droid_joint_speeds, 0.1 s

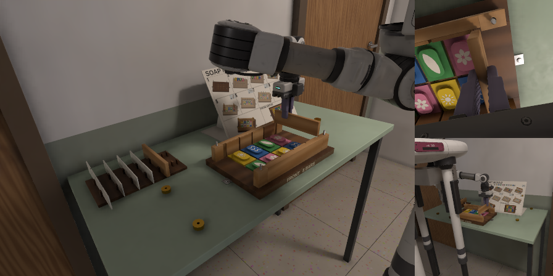R joints -55 104 89 134 79 81 -78, 575 -80 117, 0 -1 -100, -2 -100 1, 11. Torso joints 639. Base. Camera 77 634 445, 73 -53 -44, -61 -79 -7

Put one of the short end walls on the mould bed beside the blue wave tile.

[-0.01, -0.03, 0.08, 0.04, 0.09, -0.04, -0.02, 1.00, 0.000, 0.000, 0.000, 0.00]
